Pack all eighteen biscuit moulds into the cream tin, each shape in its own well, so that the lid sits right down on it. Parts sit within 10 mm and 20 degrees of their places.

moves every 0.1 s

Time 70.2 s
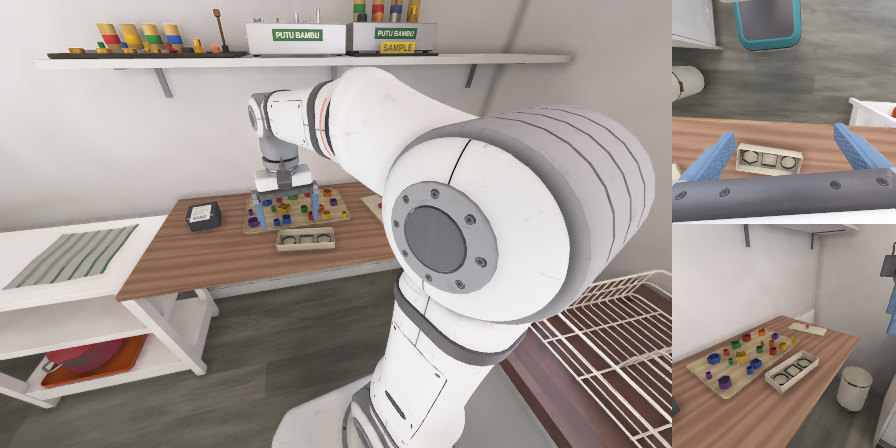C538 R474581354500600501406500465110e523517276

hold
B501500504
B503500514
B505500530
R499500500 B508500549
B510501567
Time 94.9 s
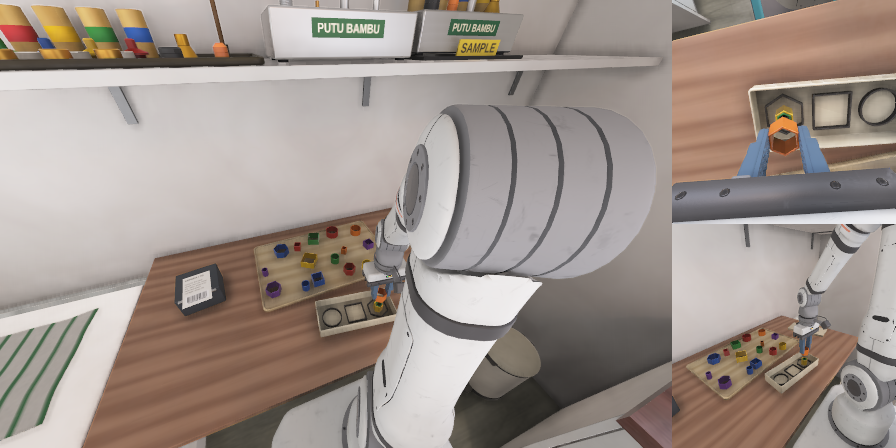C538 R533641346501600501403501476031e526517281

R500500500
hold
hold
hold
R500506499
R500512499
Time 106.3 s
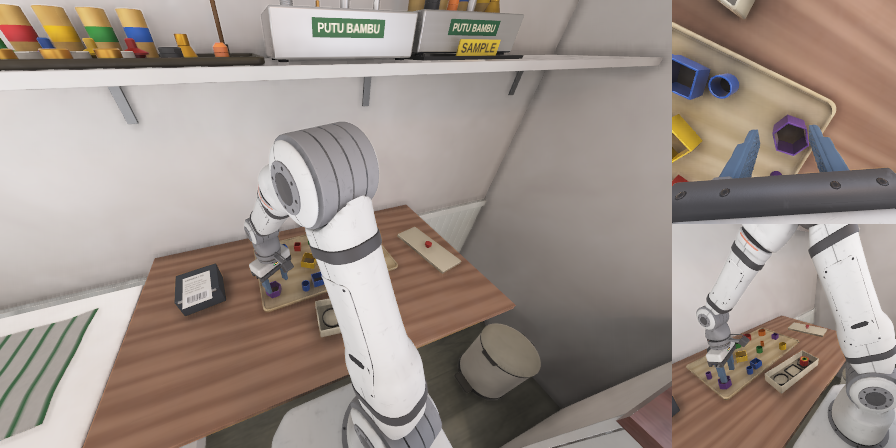C538 R452648359501600501442501418055e497527306

R485505503500492501500
R493503501500495501500
hold
R500499500500500500500
hold
hold
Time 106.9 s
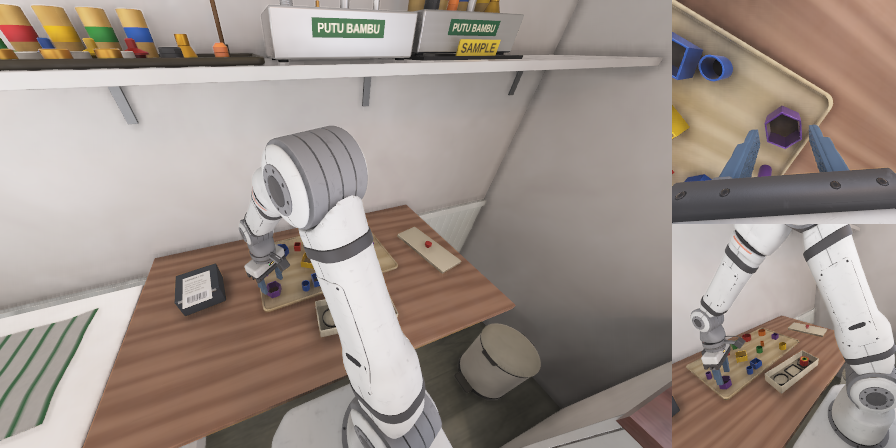C538 R450649360500600500447500415055e495528307

R500506500
R500512501500500500497
R500516501
R500515500
R500509500
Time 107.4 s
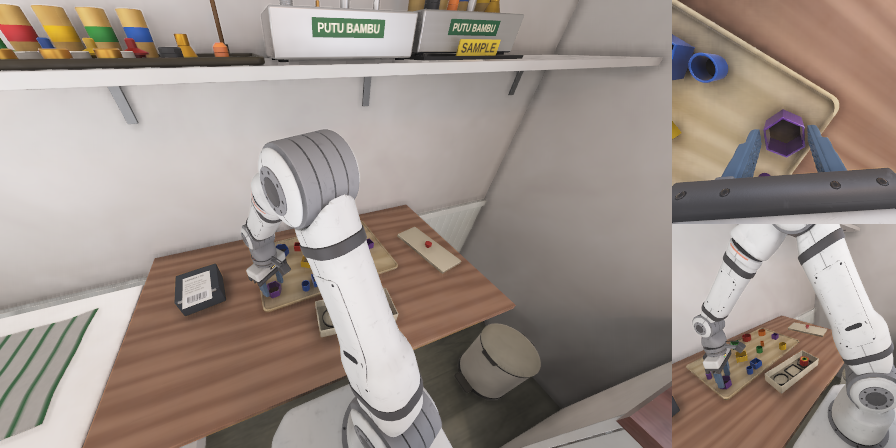C538 R450654360500600500447500415052e493530310

R500503500500500500497
R500500500
R500500500500500500497
hold
R500500500500500500497
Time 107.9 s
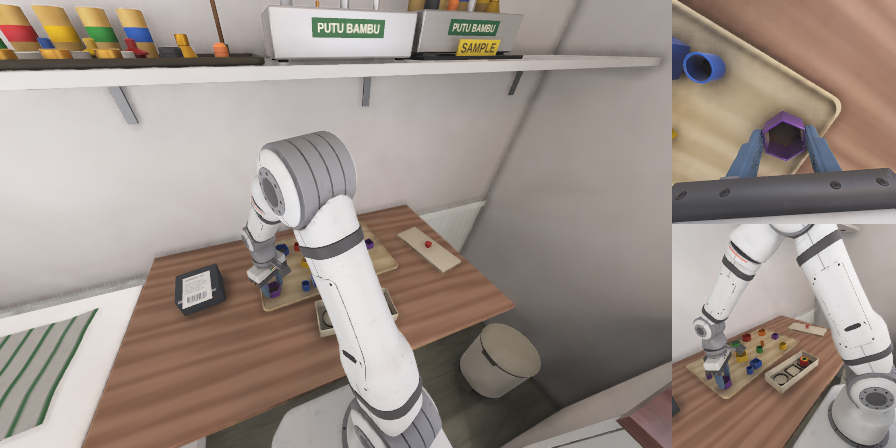C538 R450655360500600500447500415046e492530311

hold
R501499499500500500497
hold
R500500500
R500499500
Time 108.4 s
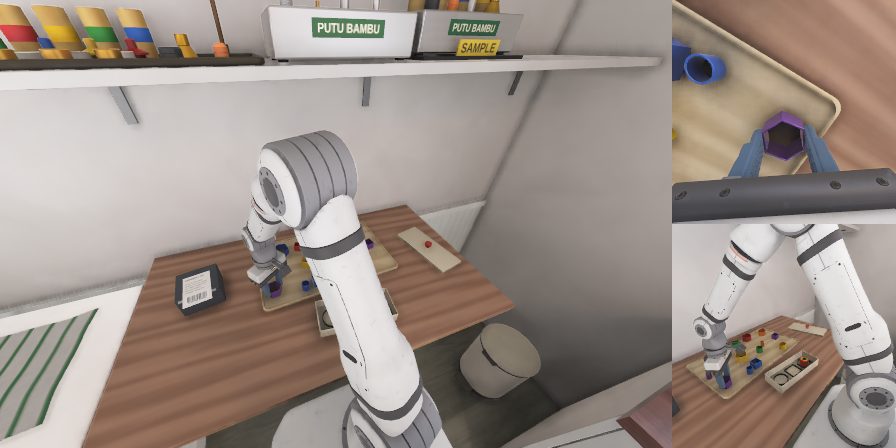C538 R450655360500600500447500415043e492530311

R500495500
R500488500
R500478500
R502470500
R514469498
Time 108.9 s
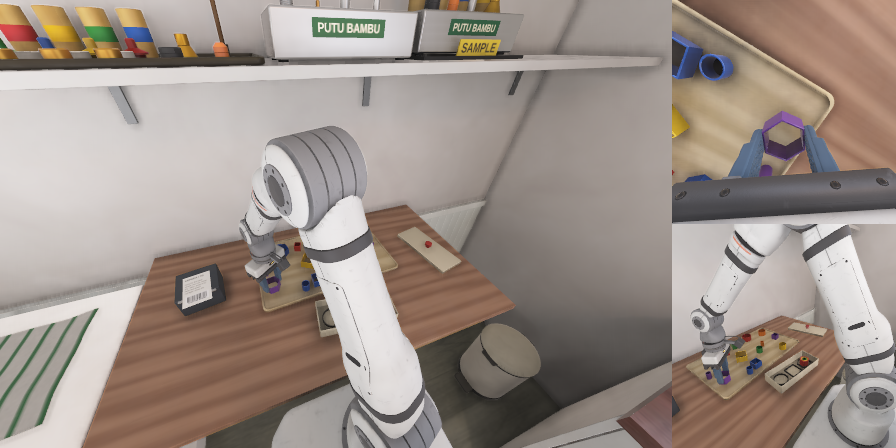C538 R450647360500600500447500415043e496528307

R527475495500498500500
R542484492500496500500
R551491491500495500500
R556496490500495500500
R557498490500496500500
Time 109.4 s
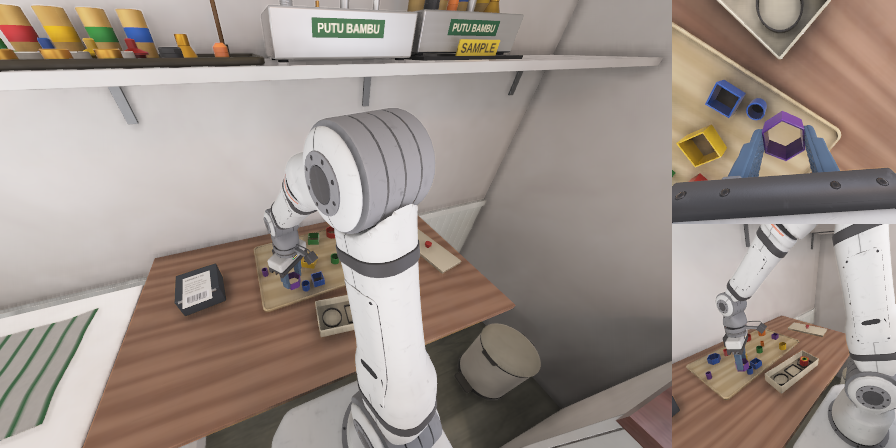C538 R470640357499600501452500412043e509521297

R557499490500496499500
R557500490500495499500
R557500490500495499500
R557500490500495500500
R557500490500495499500
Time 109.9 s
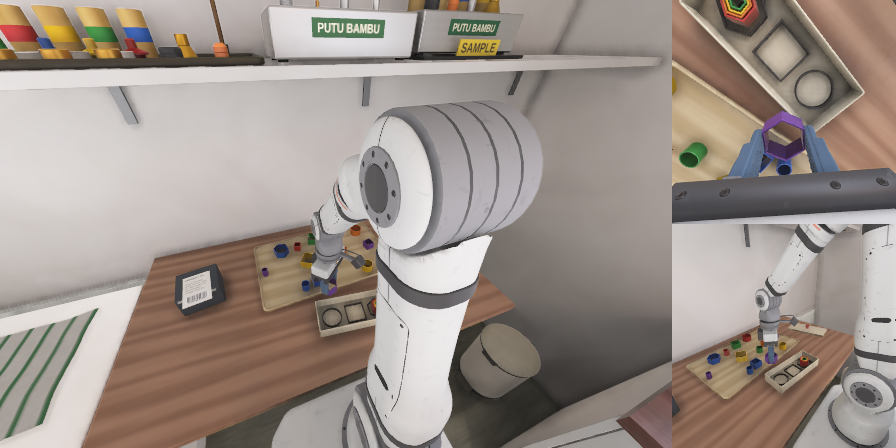C538 R499639352499600500459500409043e520518287

R557501490500495499500
R557501491500495499500
R555502491500495499500
R548503492500495499500
R539504494500495499500
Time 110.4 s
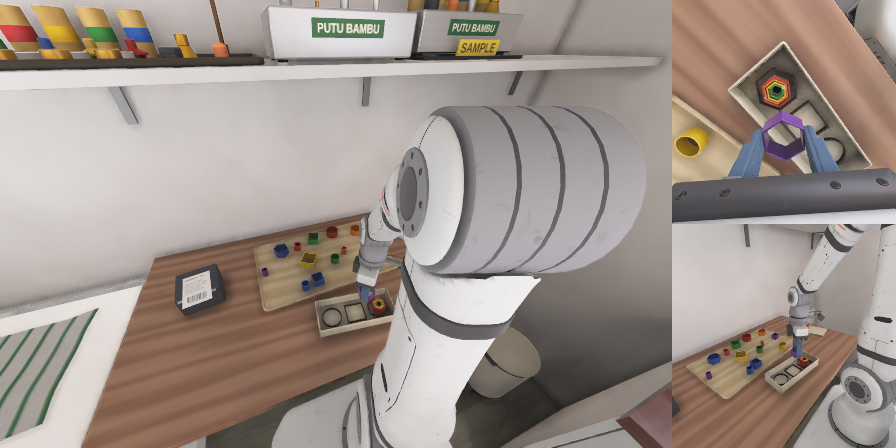C538 R525640348499600500467500406043e525517281

R527503496500495499500
R517502498
R507501499
hold
hold
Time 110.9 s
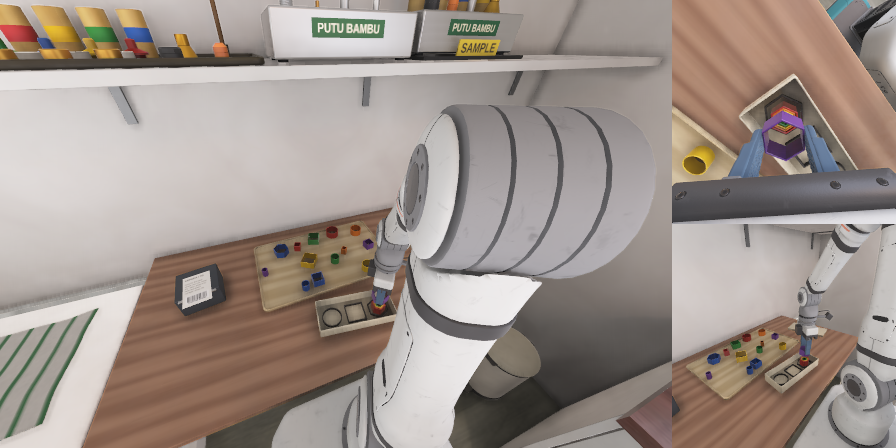C538 R533641346500600500471500404043e526517281

hold
hold
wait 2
R500506500500499500500
R501512499
R501518499
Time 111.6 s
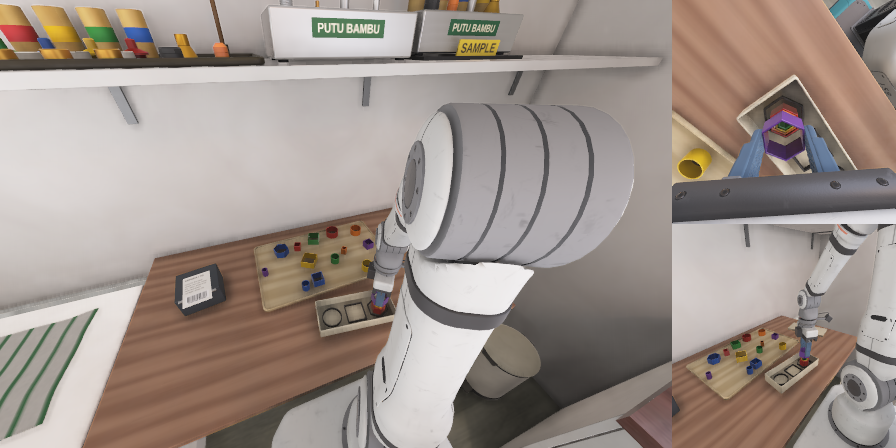C538 R533644346500600500472500404043e526518283

R500518499
R500519500
R500519501
R500518500
R500515499500500500509
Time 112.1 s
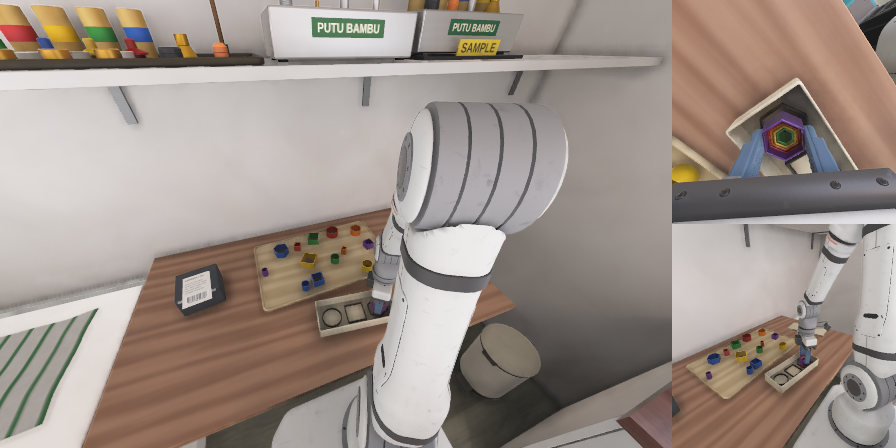C538 R533654346500600500472500404043e527519292

R500509499
hold
hold
hold
hold
R500494501
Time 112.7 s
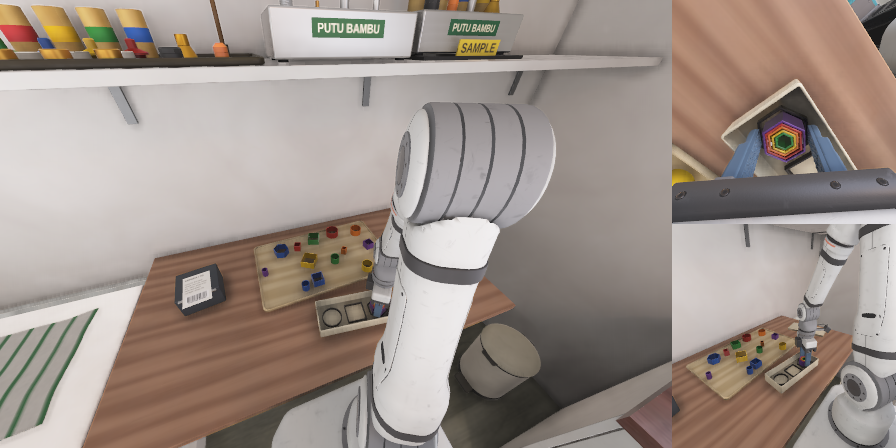C538 R533655346500600500472500404052e527520295

R499487501
R498480501
R494478503500500500509
R483480512500502500500
R470486522500505500500
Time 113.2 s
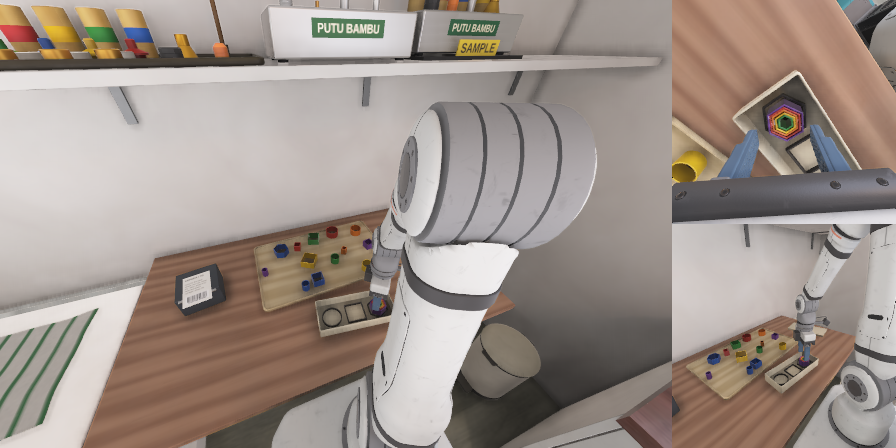C538 R530647348500600501471501404061e526518287

R459493529500507500500
R453497533500509500500
R450499534500510501500
R449500534500511501500
R450501535500511501500
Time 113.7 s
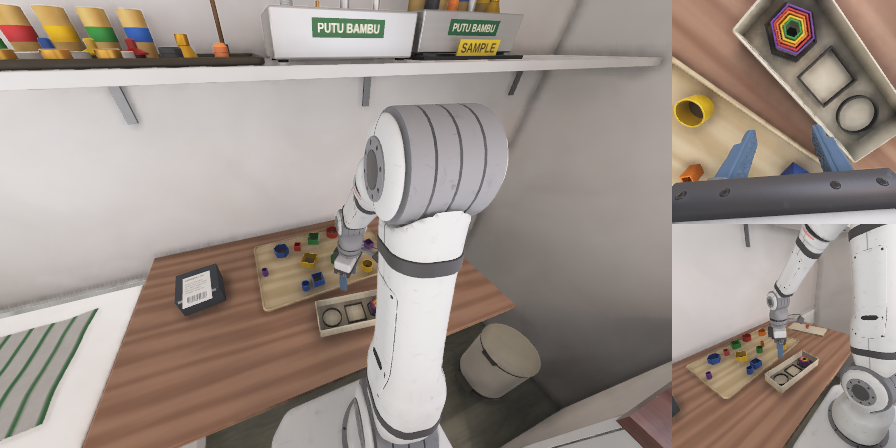C538 R508644363500600500457501410061e520521299

R450501535500511500500
R450501535500511501500
R450501534500510501500
R450500534501510501500
R450500535501511500500
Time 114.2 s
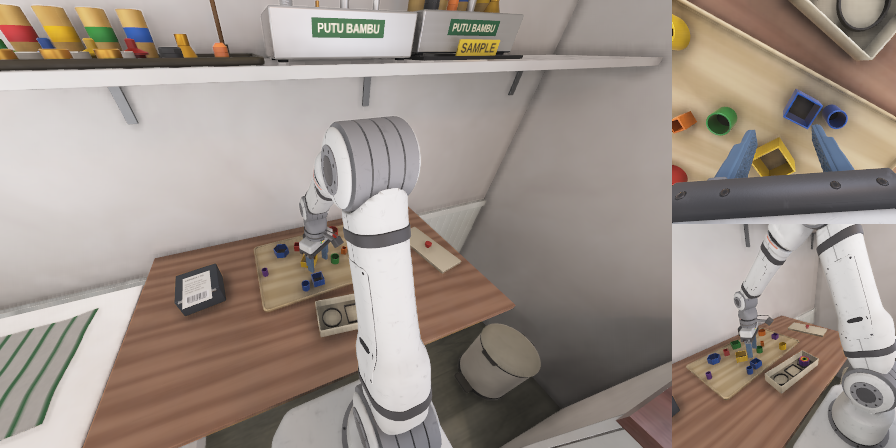C538 R483645380500600500442500419061e509527314

R450501535500511500500
R451502535500510501500
R451504534500510501500
R452505532501511501500
R458508528501511500500
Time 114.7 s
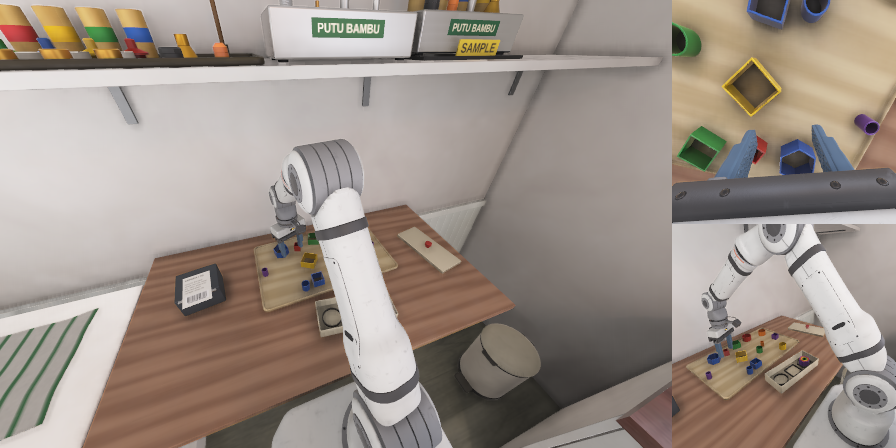C538 R458646397500600500427500431061e495539327

R466508523500510500500
R477507516500508500500
R487504510500506501500
R495502504
hold
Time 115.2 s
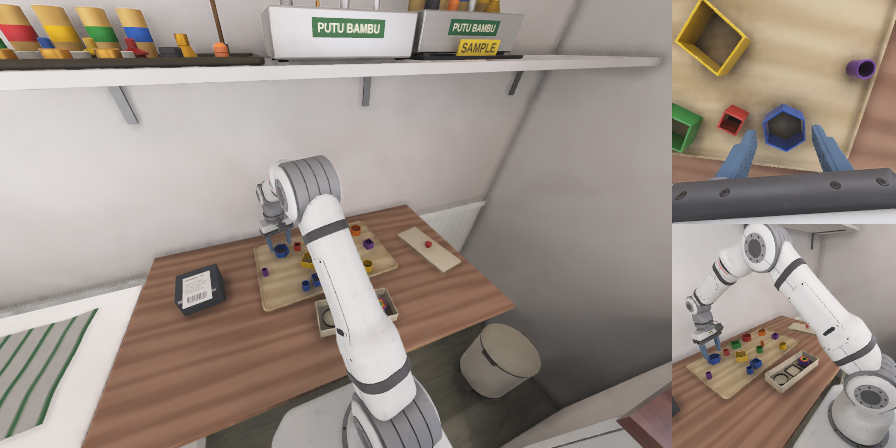C538 R447649404500600500419500441061e488547334

R499500500501500500500
hold
R500499500
R501503500
R500509500
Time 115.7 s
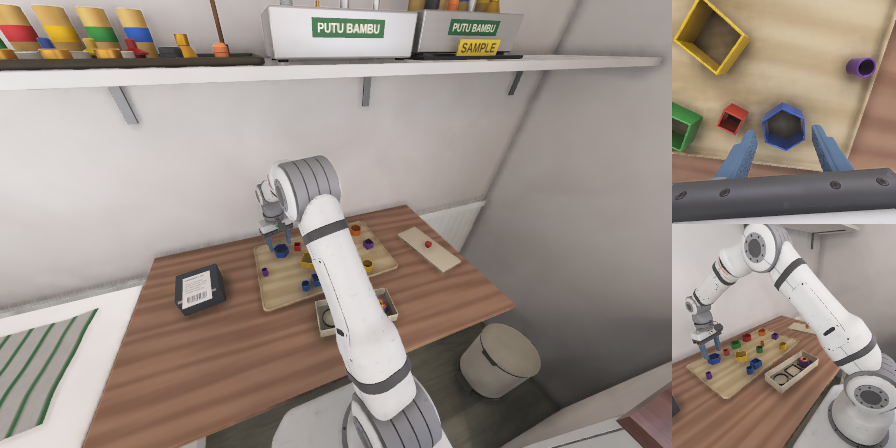C538 R447649405500600501419501441061e488547334

R500514500500500500497
R500515500500500500496
R501511500
R500506499
R500501500500500500497
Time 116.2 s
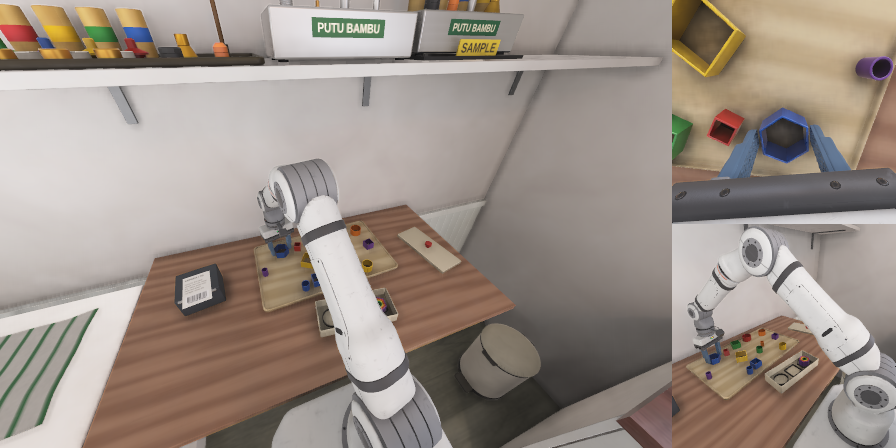C538 R447655405500600501419501441057e487549336

hold
R500499500500500500497
hold
R500500499500500500497
R500500500
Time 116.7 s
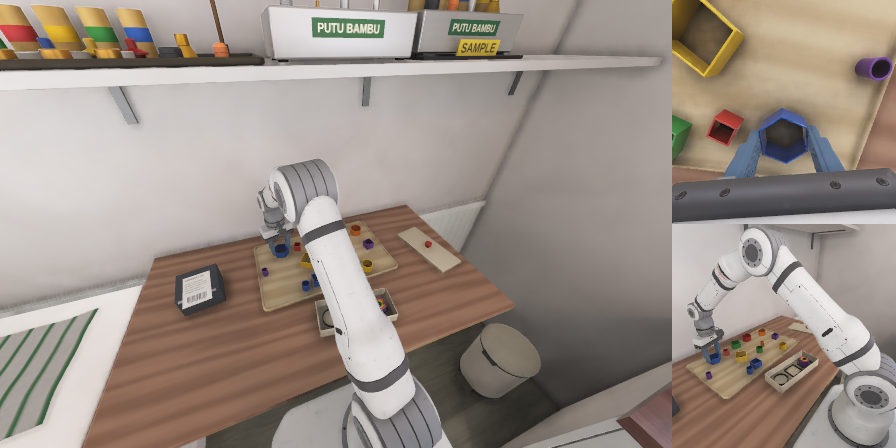C538 R447655405500600501419501441050e487549336

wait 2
R500494500
R500487500
R501475499
R504469497
R515469490500498500500
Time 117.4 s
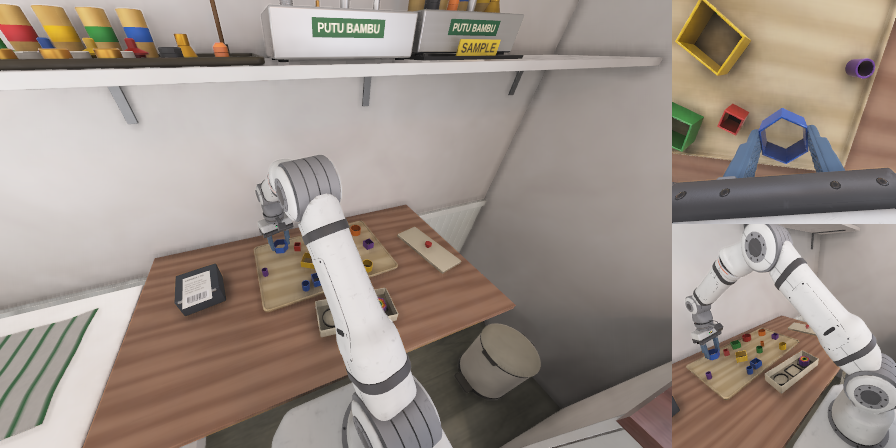C538 R447647404500600501419501441050e489545333

R528475481500496500500
R541484472500493500500
R547492468500491500500
R550498465500490500500
R551499465499489500500
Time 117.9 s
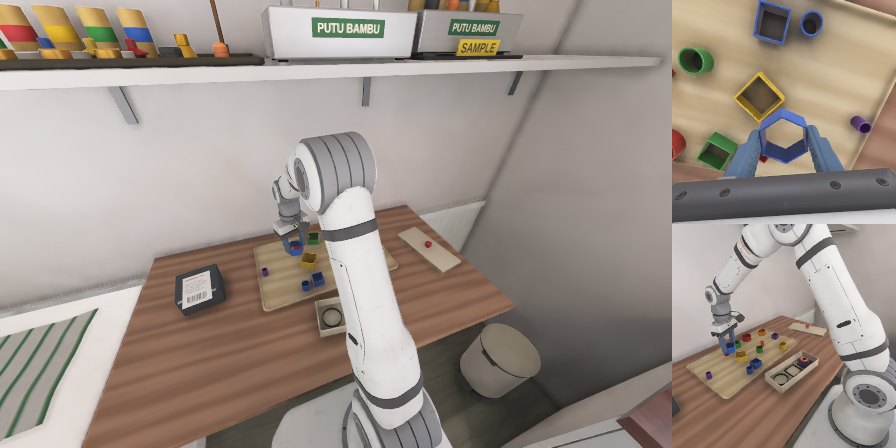C538 R467640391500600501427501432050e501532320

R551499465499489500500
R550499466500490499500
R550500466500490499500
R550499465500490499500
R550500465500489500500
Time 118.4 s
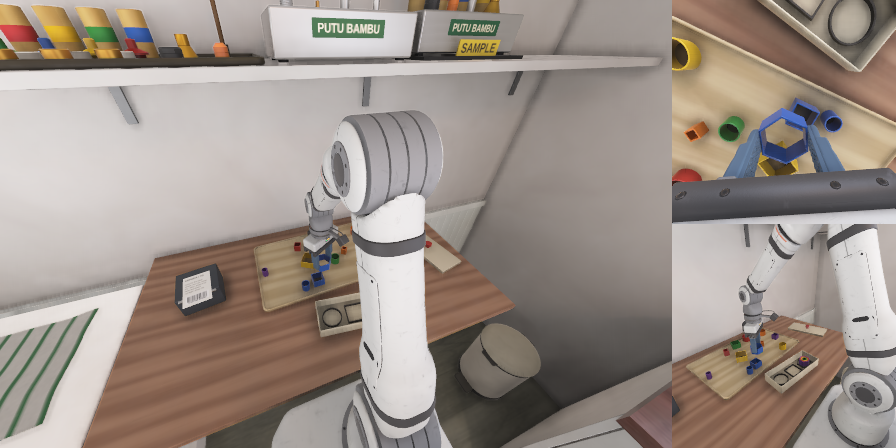C538 R492640374500600501441501420050e514523305

R550499466500489500500
R550499466499490500500
R550500466499490499500
R550501466500490499500
R549502467500489499500
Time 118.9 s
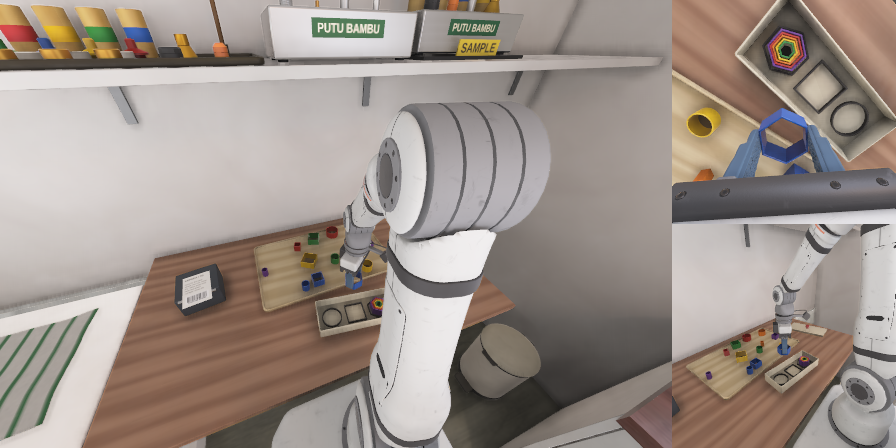C538 R517640357499600501456500410050e524518289

R543503471500489499500
R535503476500490499500
R524502484500492499500
R515501490500494499500
R507501496
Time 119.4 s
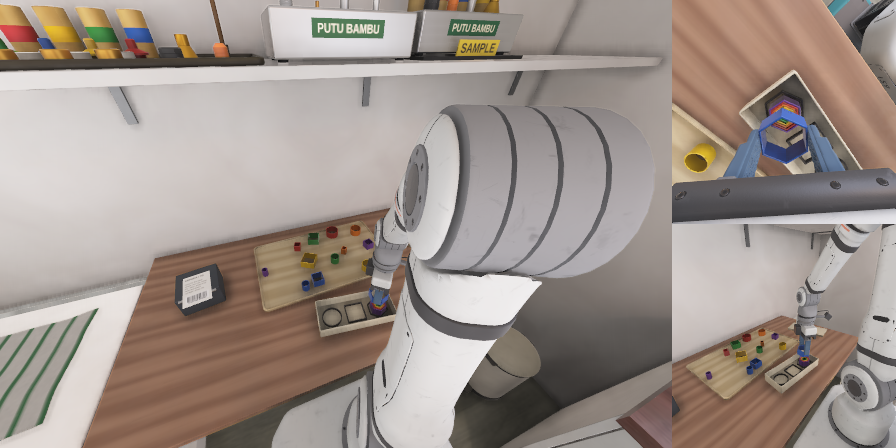C538 R533641347500600501471501404050e526517281

R503501499499499500500
hold
hold
hold
hold
hold
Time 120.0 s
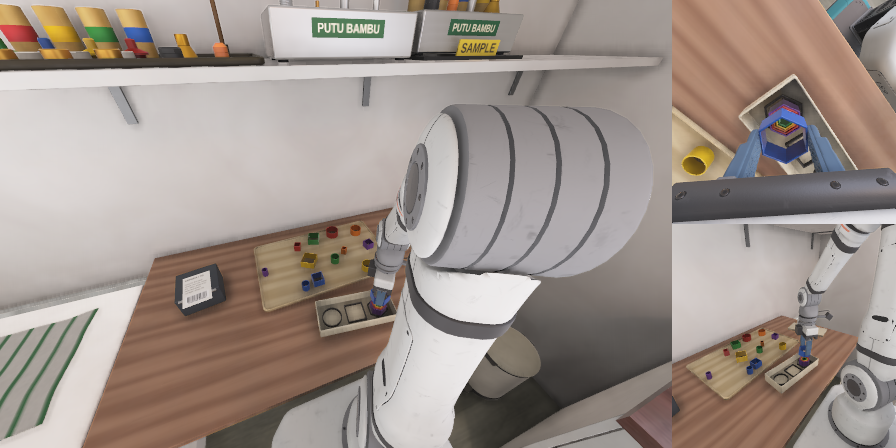C538 R533641346500600500472500404050e526517281

R500506500
R500512499
R500517499500499500500
R500518500
R500520500
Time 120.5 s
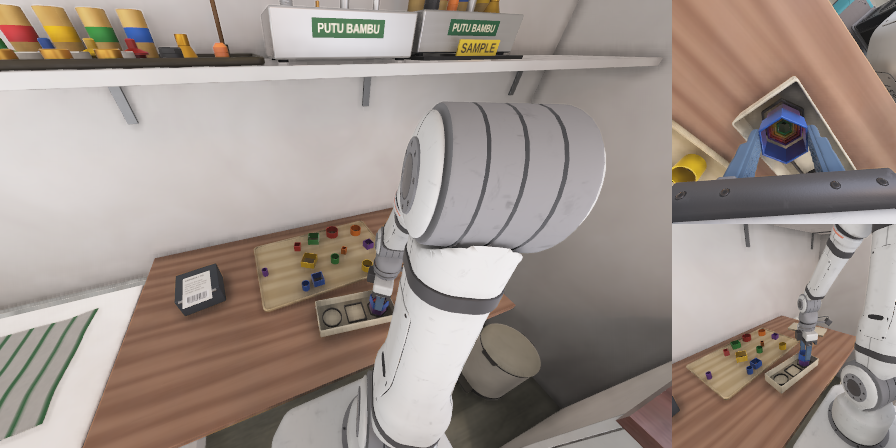C538 R533648346500600500472500404050e527518287

R500519501
R500518500
R500515499500500500508
R500509499
hold
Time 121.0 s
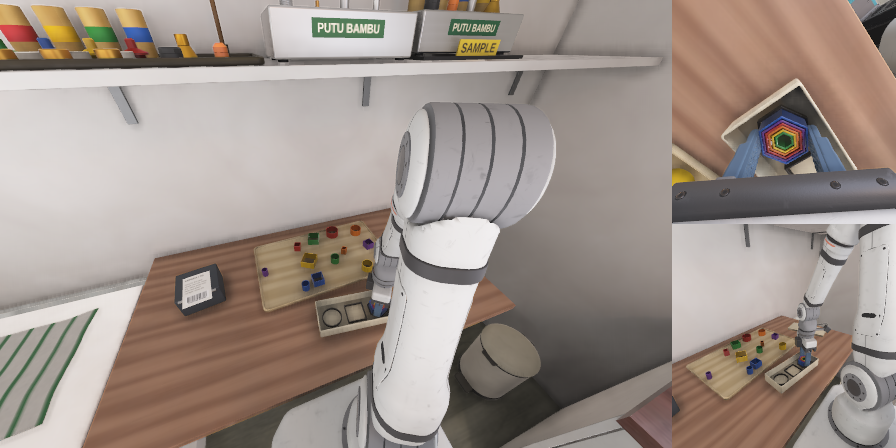C538 R533655346500600500472500404055e528519295

hold
hold
hold
R500495500
R500489501
R500477501
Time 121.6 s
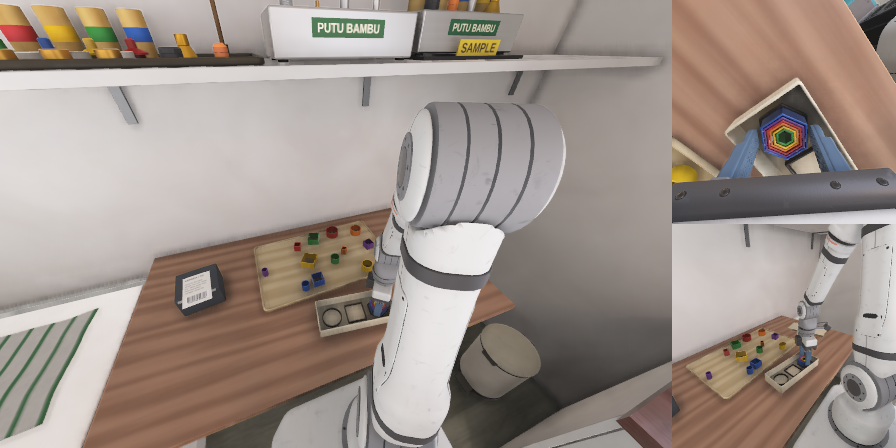C538 R533653346500600500472500404058e527519293

R500467500
R500456500
R500449500
R500446500
R500446500500500500500
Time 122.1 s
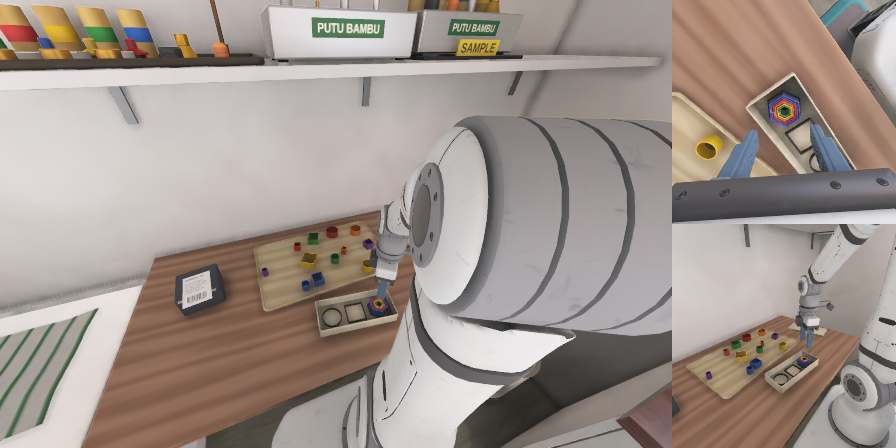C538 R533629346500600500472500404058e525517273

R500452500
R500460500
R500472500
R500482501
R500492501
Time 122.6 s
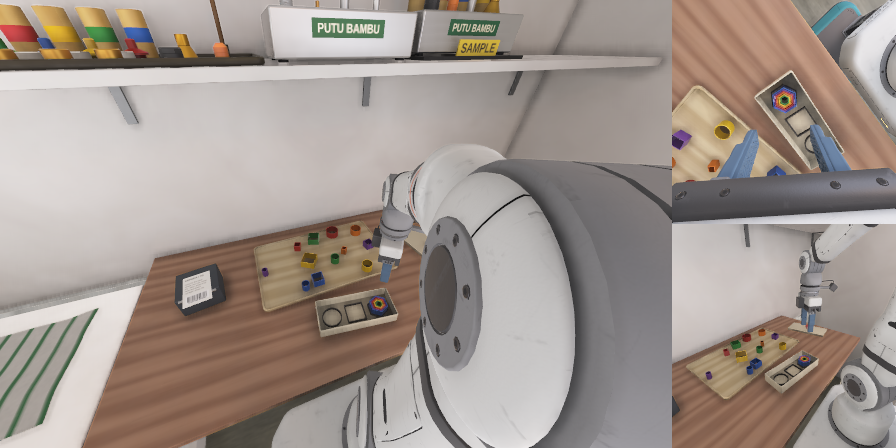C538 R533613346500600501472501404058e524518262

hold
hold
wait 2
R500502500
R500508500e500508500
R500516500e500517499
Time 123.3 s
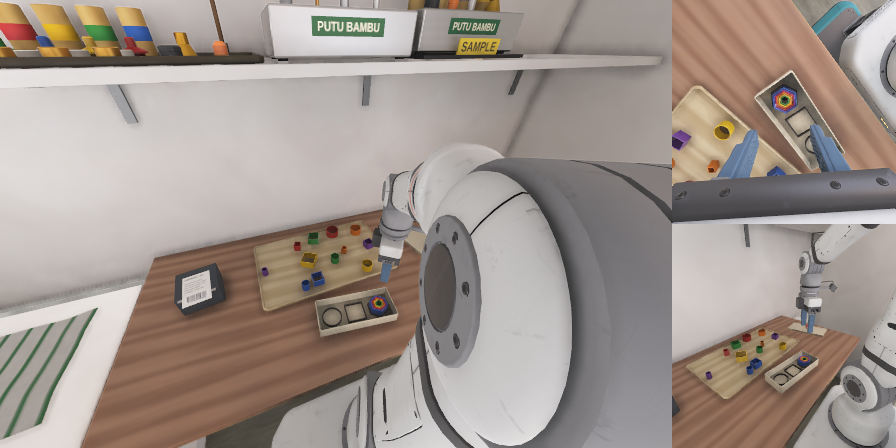C538 R533614346500600500472500404058e524517262

R500524500e500524500
R500528500e500524502
R500528500e500523502
R500525500e500523501
R500522500e500523499
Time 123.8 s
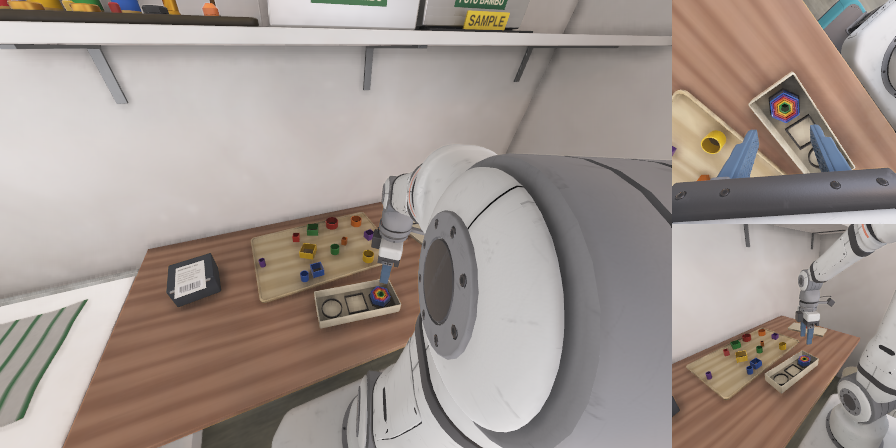C538 R533615346500600500472500404058e524516263

R500522500e500523499
R500518500e500523497
R500510500e500517496
hold
hold
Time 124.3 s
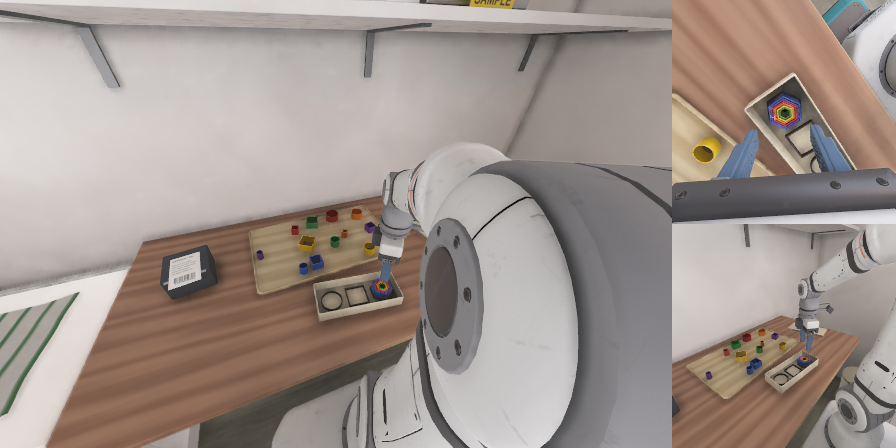C538 R533613346500600501472501404058e524518262

hold
hold
hold
R495501501500501500497
R489502504500502500496
R478504508500504500500
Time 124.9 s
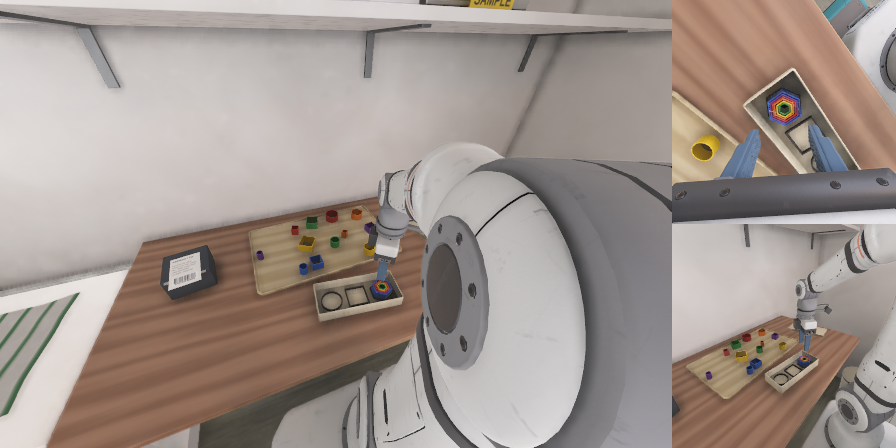C538 R531614347500600500471500404054e524518262

R468505511500505500497
R456506514500505500500
R449507517500505500497
R446509518500505501500
R446509519500505501497
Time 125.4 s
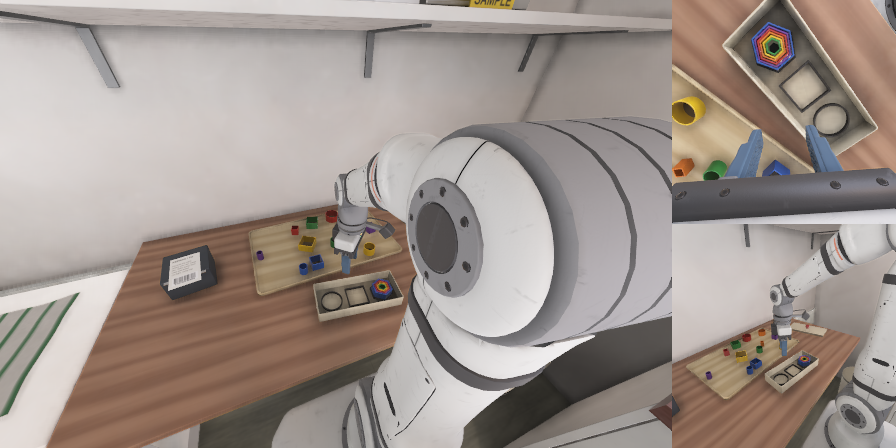C538 R508617355500600500462501407045e525517272

R446508518500505501500
R445508519500505501497
R445509519500505501500
R445509519500505501497
R445509518500505500500
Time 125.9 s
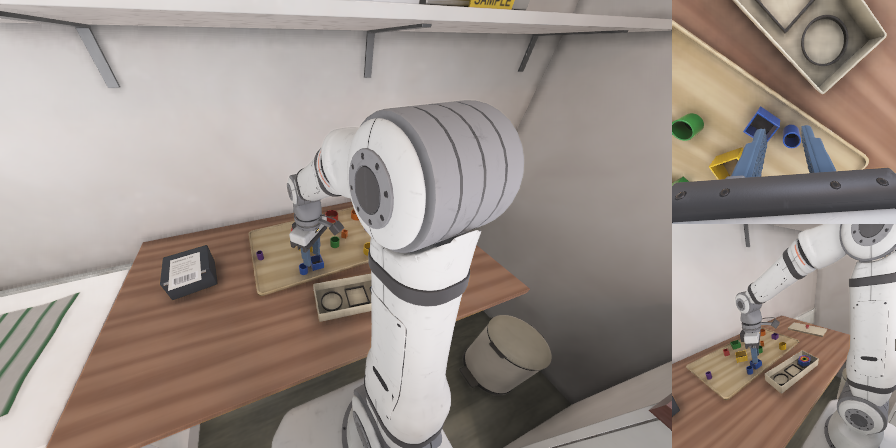C538 R480621364500600500454500411039e518519289

R446508518500505500497
R446508519501505501500
R446508519501505501497
R445509519500505501500
R447509519500505501500
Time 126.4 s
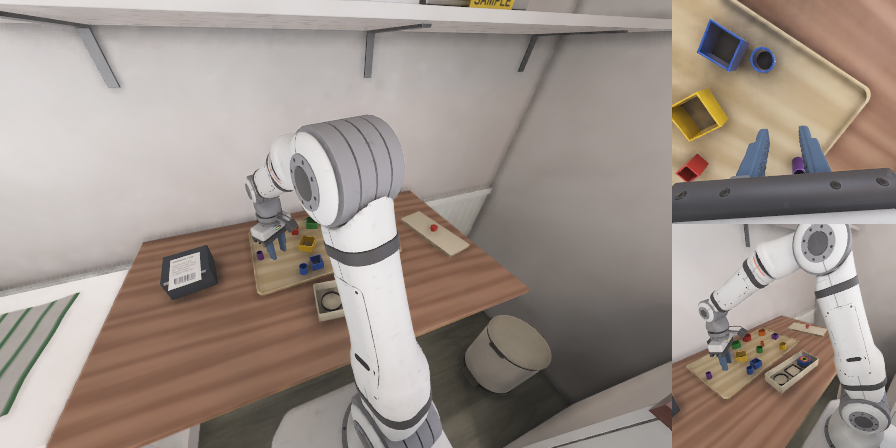C538 R453626372501600500447501415033e503524304

R453508517500505501500
R460506514500505501500
R472504509500504500500
R482502506500503500500
R492500503
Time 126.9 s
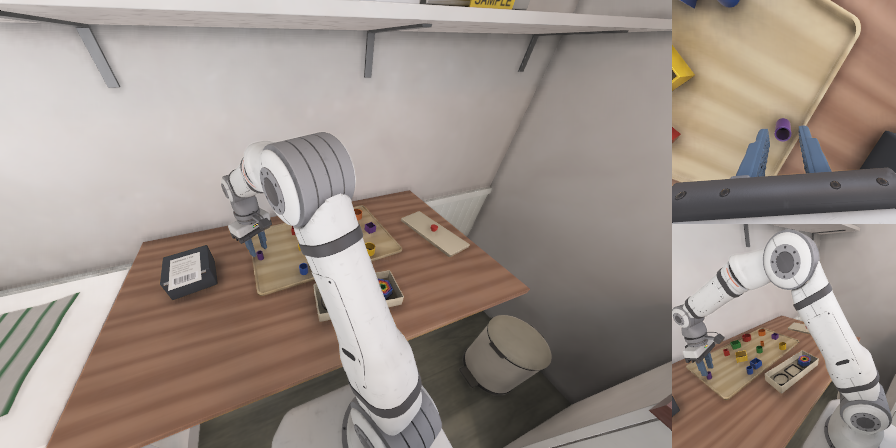C538 R438628378501600500441500419033e492531312

hold
hold
hold
R502505500
R502511501500500500497
R502515501
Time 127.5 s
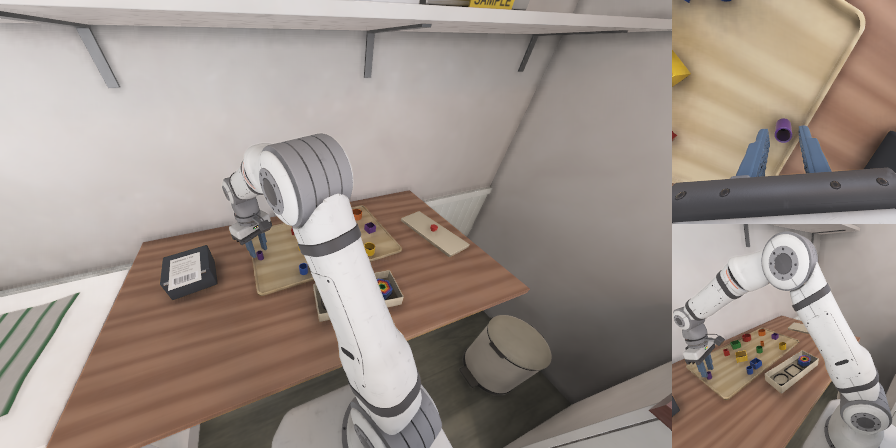C538 R438631378500600500441500419033e491532313

R501514501
R500509500
R500504500501500500497
hold
R500499499500500500497
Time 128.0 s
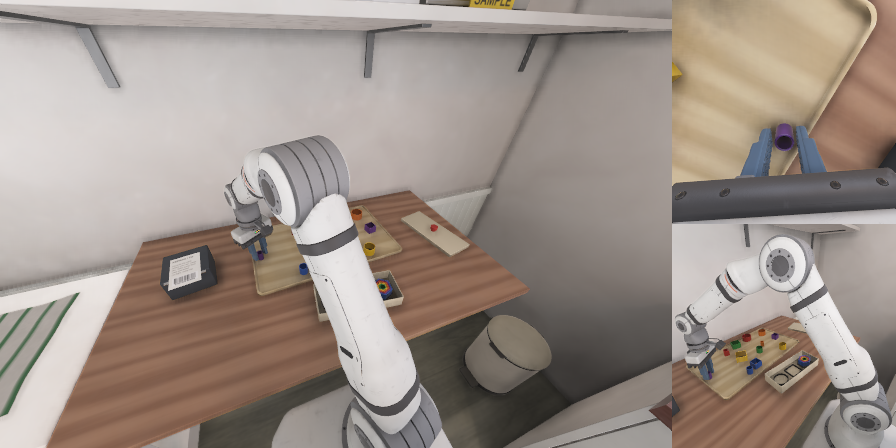C538 R438634378500600501441501419024e490533314

R500499500
R500499500500500500497
hold
R500500500500500500497
R500500500
hold
R500499500
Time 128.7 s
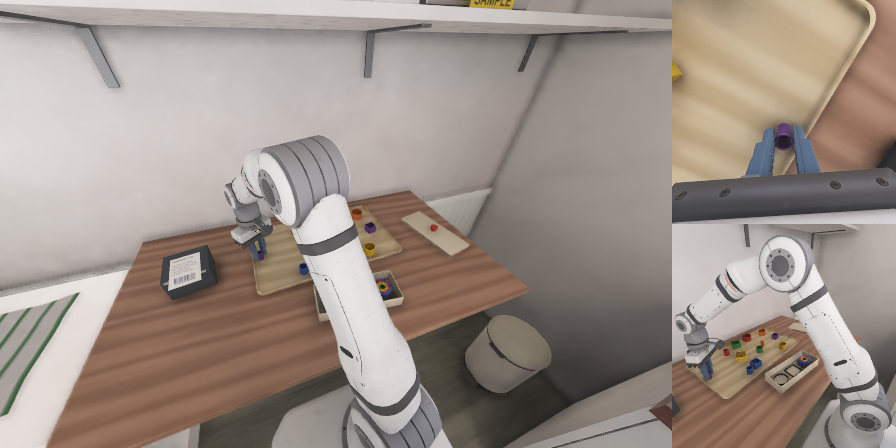C538 R438634378500600501441501419020e490533314

R500495500
R500489500
R501478499
R503471498
R511470492
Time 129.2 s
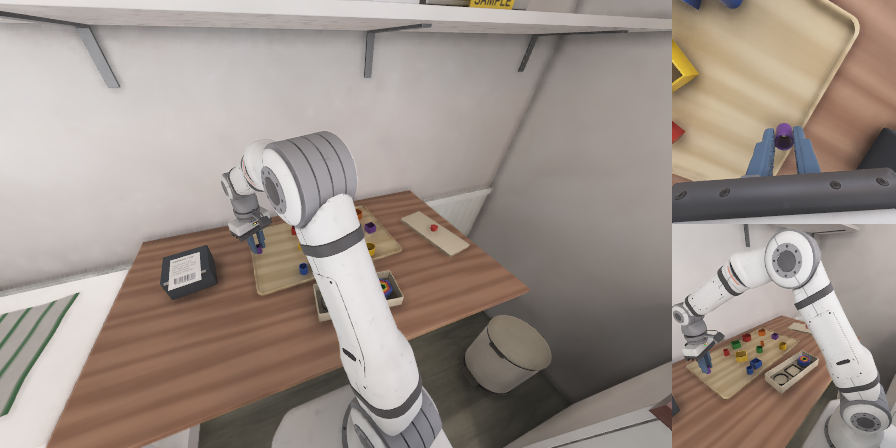C538 R439625378500600501441501419020e492531312

R522475485
R535483476
R543490471
R546496468
R547498467
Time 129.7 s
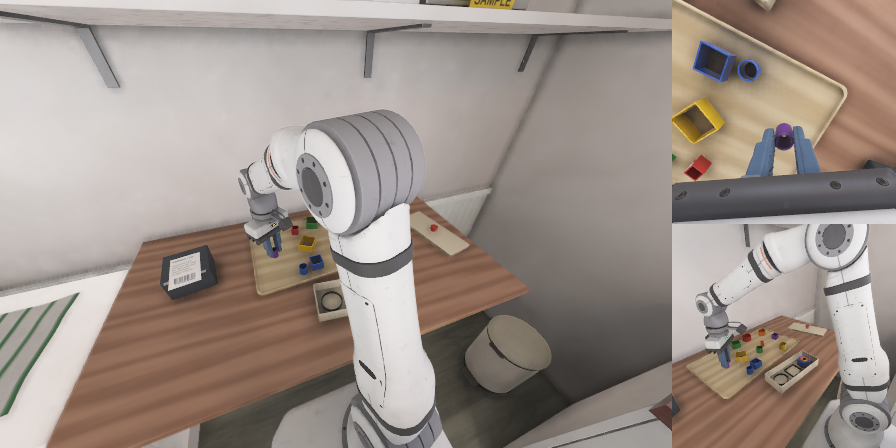C538 R458619365500600501441501419020e506522298

R547499468
R547499468
R547500468
R547500467
R547501468
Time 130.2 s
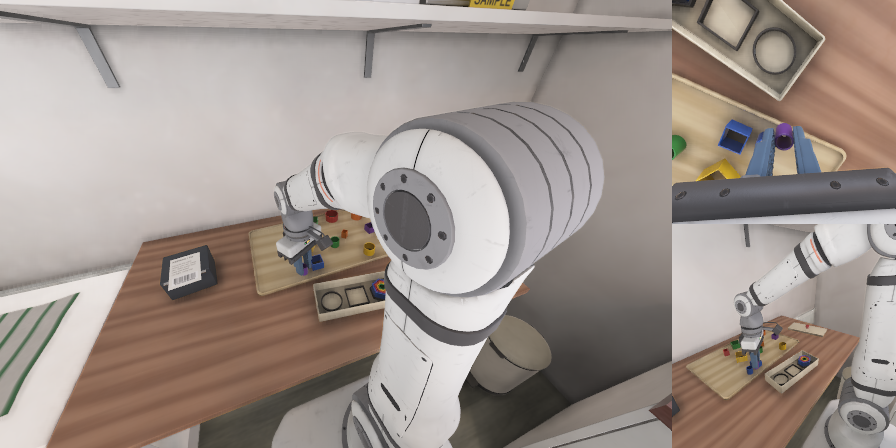C538 R481619349500600501441501419020e521517280

R545502470
R539503474
R531503479
R521502486
R513501491
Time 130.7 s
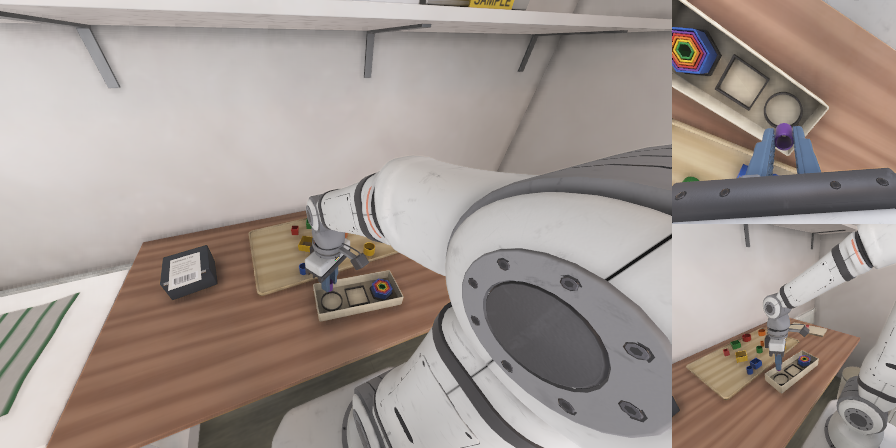C538 R497620338500600501441501419020e529518264

R505501496500500500500
hold
hold
R500499500
hold
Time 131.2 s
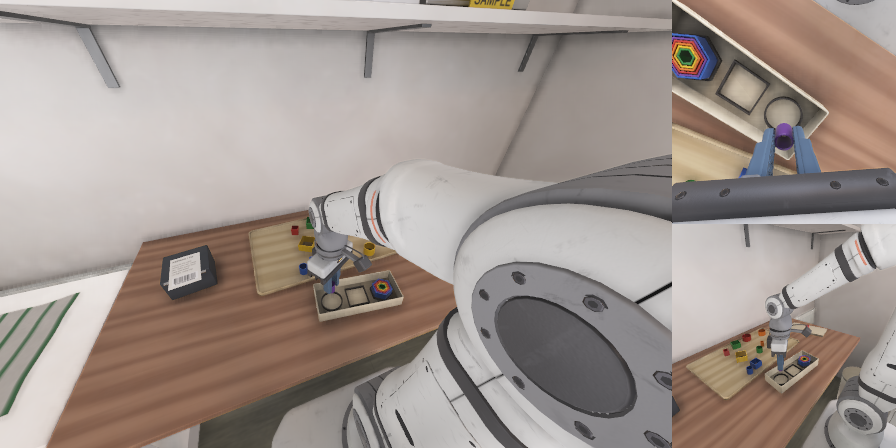C538 R498620338500600501441501419020e530518262

hold
hold
R501507501
R501515500
R501526500
R500531500
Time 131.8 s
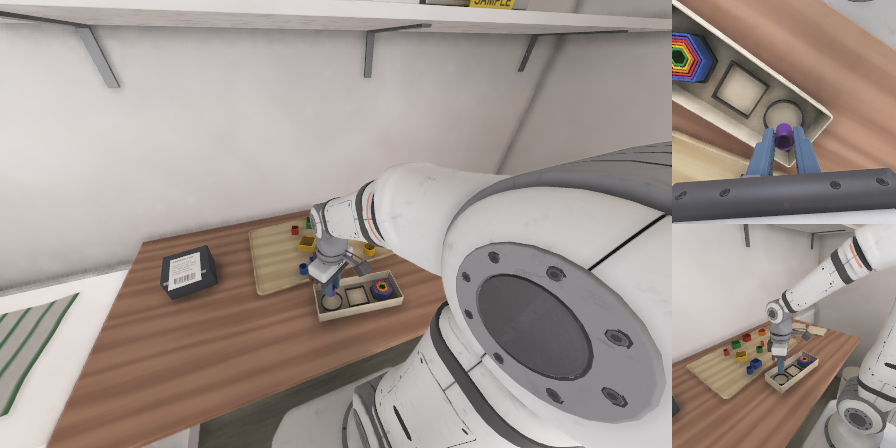C538 R498626338500600501441501419020e528517265

R500528500
R500519500500500500509
R500509499
R500503500
hold
